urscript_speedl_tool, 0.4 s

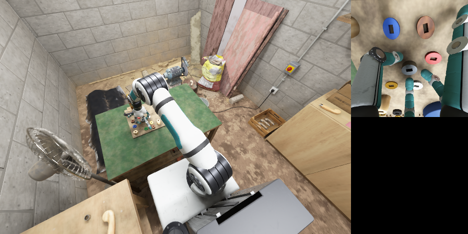R -267 862 599, 0 100 0, 51 0 86, 49, tips 0 -33 147, 108 -35 134, 19 26 146, -19 26 146, -111 -36 131. Base. Camera 894, 0 81 59, 100 0 0

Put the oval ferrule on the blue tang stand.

speedl(in_tool([-0.001, 0.002, 0.009, 0.00, 0.00, 0.00]), a=5)
rq_move(208)
set_thumb([0.000, 0.029, -0.001])
set_index([0.006, 0.000, -0.006])
set_middle([-0.017, -0.023, 0.000])
set_ring([0.017, -0.023, 0.000])
set_little([0.000, 0.000, 0.000])
set_base([0.000, 0.000, 0.000])
